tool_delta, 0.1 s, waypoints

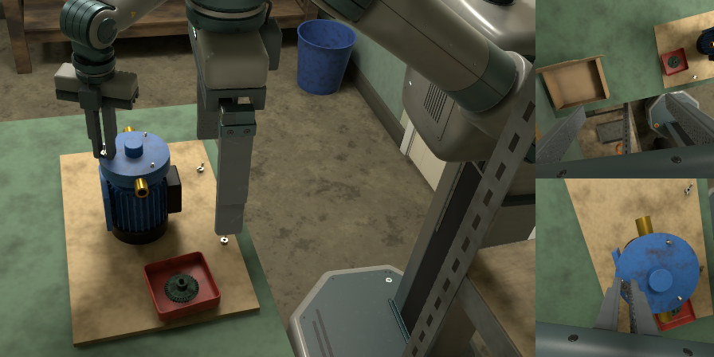R -234 719 851, 0 100 0, 99 0 -12, 13. L -12 387 440, 0 100 0, -20 0 98, 128. Camera 1761, 6 66 74, 100 -9 0

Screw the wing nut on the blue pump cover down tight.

R500500500500500540527 L501499500500500500500
